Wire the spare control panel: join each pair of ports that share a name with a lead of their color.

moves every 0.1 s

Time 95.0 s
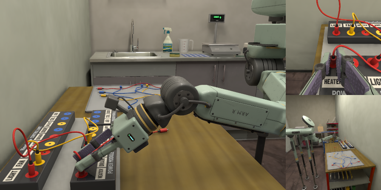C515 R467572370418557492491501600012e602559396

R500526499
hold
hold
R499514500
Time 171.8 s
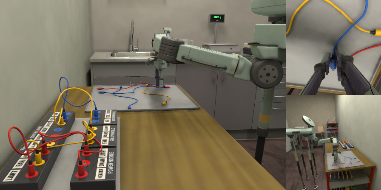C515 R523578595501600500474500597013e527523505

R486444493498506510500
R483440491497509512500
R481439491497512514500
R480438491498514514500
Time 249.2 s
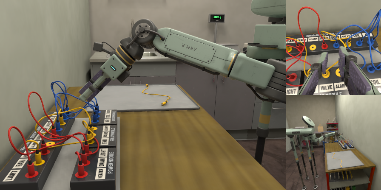C515 R459549430430571502504501600023e583533399

R533496553499523489500
R532500557498524489500
R532500557498524489500
R533500557497525489500
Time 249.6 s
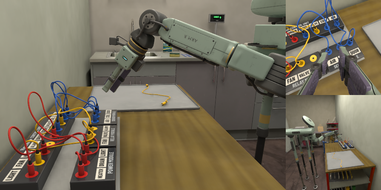C515 R473548452445581521536501593023e582530400

R532500555495525490500
R533501557494526490500
R533502556493526490500
R533503555492528491500
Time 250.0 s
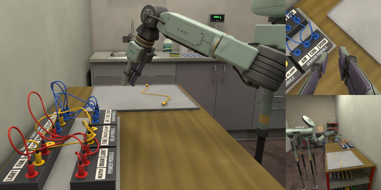C515 R487549475466589529566501575023e574526404

R533505554492529491500
R533507552491530492500
R532509549489531493500
R531510547488532495500
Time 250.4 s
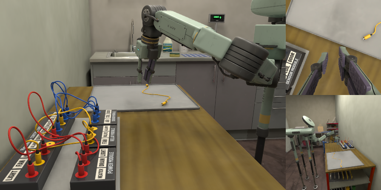C515 R501551496488596525592501540023e561521413

R531511547488534496500
R530513544488534497500
R530516543487535499500
R528522541487534501500
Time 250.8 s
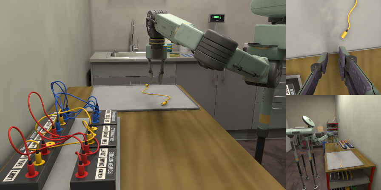C515 R514557515500600509600500490023e547517428

R525529537489531502500
R518536527492523502500
R512540518496515502500
R506533509498508501500
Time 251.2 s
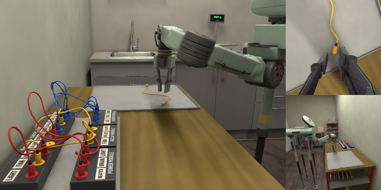C515 R523572527498600496590500456023e537519441

R503521503
R501510500e498509499
hold
hold
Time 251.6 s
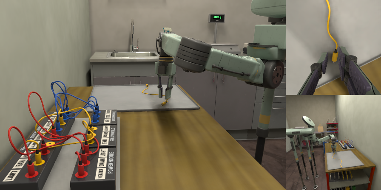C515 R523577528498600496589500454023e536522441

hold
R501504499500503500500
R502508498500507500500
R502512498500509500500
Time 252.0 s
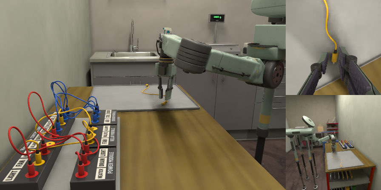C515 R524579528498600496586500450023e536523441

R502513498500509500500
R502513498500506500500
R501511499
R500506500
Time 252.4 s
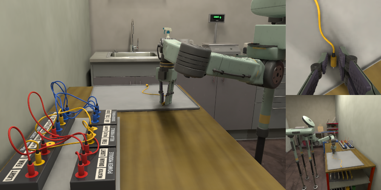C515 R524584527497600496582500442023e536527440

hold
hold
R500500500500500500489
hold
hold
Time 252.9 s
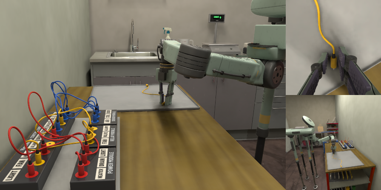C515 R524585527497600496582500442020e536527440

hold
hold
R500500500500500500497
hold
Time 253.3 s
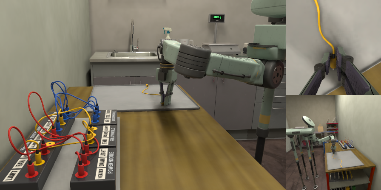C515 R524585527497600496582500442012e536527440

R500500500500500500496
R500500500500500500509
hold
hold
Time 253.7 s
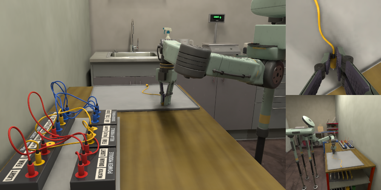C515 R524585527497600496582500442012e536527440

hold
hold
R499493501501500499500
R498483504502500499500
R495467508504499497500
